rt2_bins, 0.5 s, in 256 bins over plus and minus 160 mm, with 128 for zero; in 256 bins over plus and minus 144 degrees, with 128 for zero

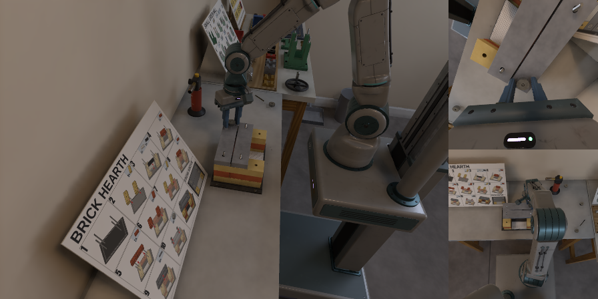R 466 6 116, 0 0 -100, 79 62 0, 33. Base. Camera 397 753 683, 8 -73 -68, -98 -17 6

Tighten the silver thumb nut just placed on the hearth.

0 128 129 128 128 128 139 218 128 128 128
